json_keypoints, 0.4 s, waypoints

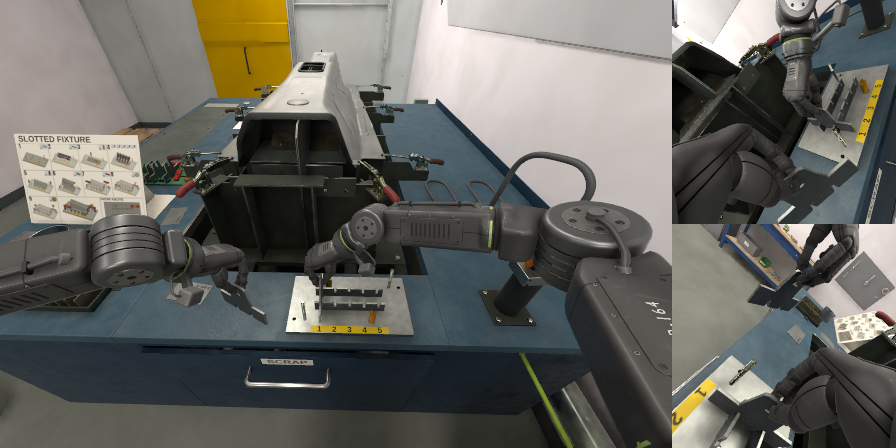R 502 38 852, 1 5 -100, 6 100 5, 0, tips 12 32 105, 20 44 106, 4 45 105, -9 36 47, -18 35 43. L 426 188 937, 0 0 -100, -86 50 0, 0, tips 14 -33 105, 20 -45 106, 6 -45 105, -9 -36 47, -18 -35 43. Base. Head 0 40. Camera 139 1 1333, 76 0 -65, 0 -100 0
{"right": {"points": [500.9, 32.0, 972.3, 501.7, 27.8, 852.0, 502.9, 47.8, 852.9], "thumb": [11.8, 32.5, 104.5], "index": [19.5, 44.4, 105.6], "middle": [4.1, 45.4, 105.1], "ring": [-8.6, 36.0, 47.2], "little": [-18.3, 35.1, 42.5]}, "left": {"points": [426.2, 187.4, 1057.1, 417.3, 192.7, 937.1, 434.6, 182.7, 937.0], "thumb": [13.6, -32.9, 104.8], "index": [20.0, -45.2, 105.9], "middle": [6.5, -45.2, 105.5], "ring": [-8.7, -36.0, 46.7], "little": [-18.2, -34.7, 42.8]}, "base": [0.0, 0.0, 0.000], "head": [0.001, 0.700]}

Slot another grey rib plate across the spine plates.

{"right": {"points": [500.9, 31.8, 967.9, 501.9, 27.7, 847.5, 503.1, 47.6, 848.5], "thumb": [13.3, 37.5, 103.0], "index": [19.0, 41.4, 104.6], "middle": [4.1, 42.9, 104.1], "ring": [-8.7, 36.2, 47.1], "little": [-17.9, 35.1, 42.5]}, "left": {"points": [425.9, 187.1, 1057.8, 417.1, 192.5, 937.8, 434.4, 182.5, 937.7], "thumb": [16.0, -52.0, 96.7], "index": [17.5, -34.6, 101.7], "middle": [4.9, -36.4, 100.7], "ring": [-9.0, -35.4, 47.1], "little": [-17.9, -34.7, 42.9]}, "head": [0.003, 0.699]}
